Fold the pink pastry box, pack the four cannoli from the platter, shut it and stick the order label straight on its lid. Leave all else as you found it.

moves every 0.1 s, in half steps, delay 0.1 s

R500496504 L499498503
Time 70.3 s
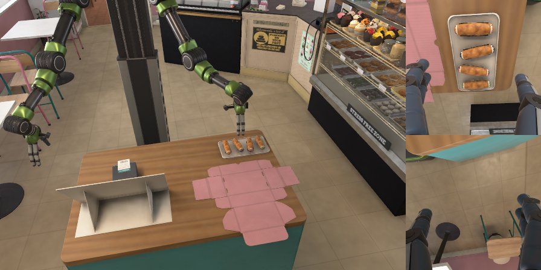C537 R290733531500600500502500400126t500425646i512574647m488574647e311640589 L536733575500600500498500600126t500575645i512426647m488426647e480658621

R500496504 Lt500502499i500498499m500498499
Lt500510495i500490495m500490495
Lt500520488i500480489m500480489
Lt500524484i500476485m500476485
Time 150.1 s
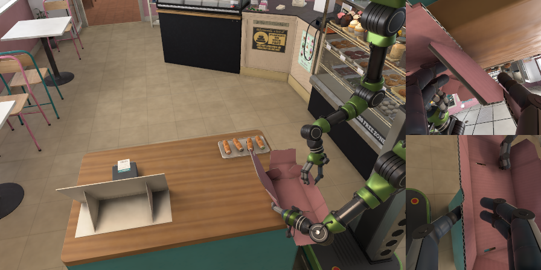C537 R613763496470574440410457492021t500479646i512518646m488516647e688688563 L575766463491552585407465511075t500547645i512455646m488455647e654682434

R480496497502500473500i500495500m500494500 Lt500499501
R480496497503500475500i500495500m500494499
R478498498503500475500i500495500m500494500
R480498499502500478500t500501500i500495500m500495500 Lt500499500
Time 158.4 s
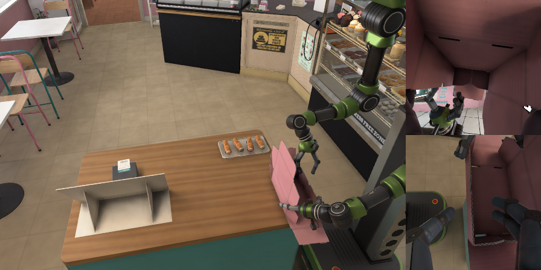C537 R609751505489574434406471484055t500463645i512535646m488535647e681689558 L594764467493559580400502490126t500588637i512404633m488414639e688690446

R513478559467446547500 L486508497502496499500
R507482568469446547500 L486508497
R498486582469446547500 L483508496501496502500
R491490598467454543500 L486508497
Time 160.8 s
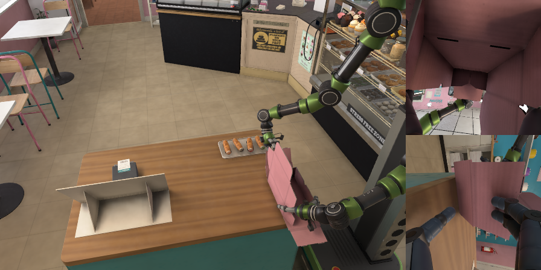C537 R580759538515520403509402481055t500463645i512535646m488535647e643685565 L590764466492559580401506486126t500577642i512406635m488411637e685689445

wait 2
Lt500496502m500509505
Lt500498501i500501501m500504503
Lt500501500i500499500m500499500
Lt500501500i500498499m500498499
Lt500503500i500498499m500498498
Lt500503500m500498497
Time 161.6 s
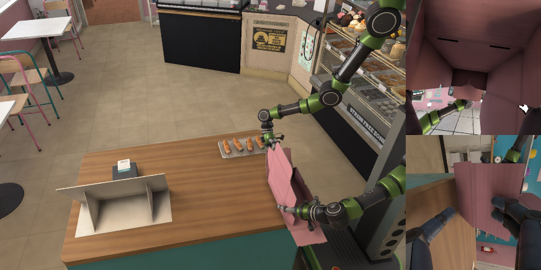C537 R581759538515520403509402481055t500463645i512535646m488535647e643685565 L590764466492559580401505486126t500579641i512403633m488408636e685689445

Lt500512494i500499499m500492494
Lt500517488i500499499m500490494
Lt500515488i500498498m500493495
Lt500510491i500498498m500501500
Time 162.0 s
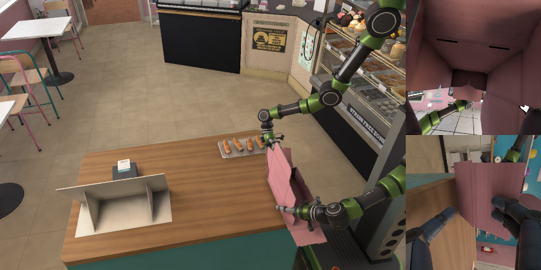C537 R581759538515520403509402481055t500463645i512535646m488535647e643685565 L590765466492559580401505486126t500591636i512399630m488401631e685689446

Lt500504497m500505503
L502502499501500502500t500503498m500506503
Lt500496503i500502502m500502501
Lt500492505m500501501
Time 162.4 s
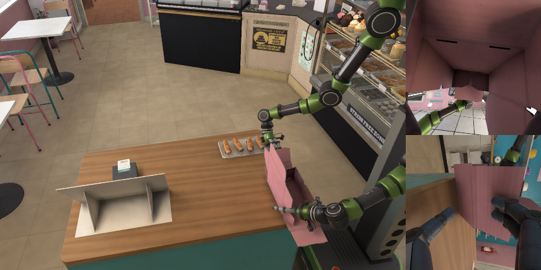C537 R581759538515520403509402481055t500463645i512535646m488535647e643685565 L590765466492559580401505486126t500598630i512398628m488405633e685689445

Lt500492505i500503502m500499499
R505500485493500498500 Lt500496503i500503503m500500501
R511502463487502499500 Lt500497502i500505504m500504503
R515502447484502498500 Lm500505503
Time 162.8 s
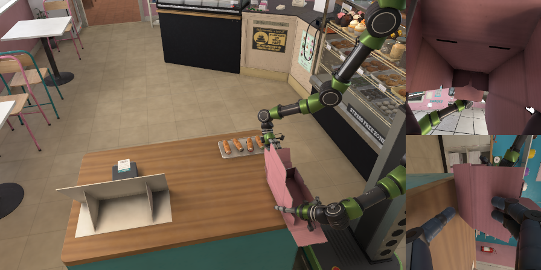C537 R581759537515518403508402483055t500463645i512535646m488535647e643685565 L590765466491559580401504486126t500591635i512399630m488404633e685689445

R519500439488502498500
R515488440500502500500
R512476444516502502500 L503504501i500502501
R509474458519502503500
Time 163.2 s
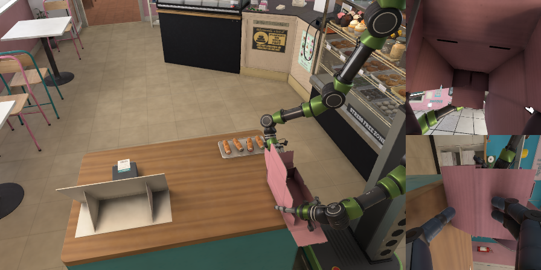C537 R584758527515514402508401487055t500463645i512535646m488535647e646686562 L590765466492559580401505486126t500590635i512401632m488407634e685689446

R506482476514502503500
Lm500503502
Li500499500
hold
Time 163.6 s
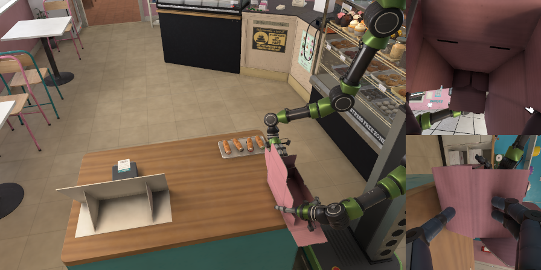C537 R584756523514522403509403479055t500463645i512535646m488535647e654688559 L590765466492559580401504486126t500590635i512402632m488408635e685689445

Li500501501
Li500503502
Lt500499500
R503498501 Lt500499500
Lt500501500m500503502
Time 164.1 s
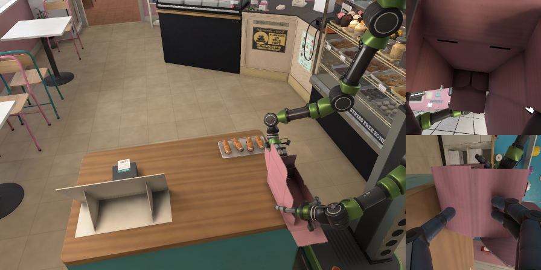C537 R584756523513522403509403479055t500463645i512535646m488535647e654688559 L590765466492559580401504486126t500590635i512402631m488408635e685689446

hold
Li500500501
Lt500499501i500499500
Li500501500
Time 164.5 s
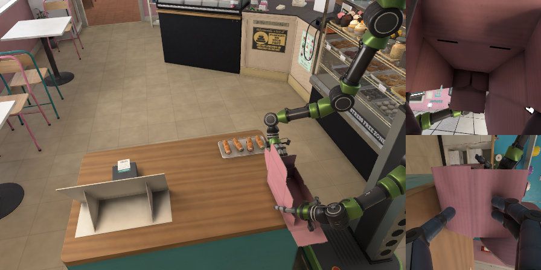C537 R584755523513522403509403479055t500463645i512535646m488535647e654688559 L590765466492559580401505486126t500592635i512401631m488408635e685689446

Li500502502
hold
Li500501501
hold
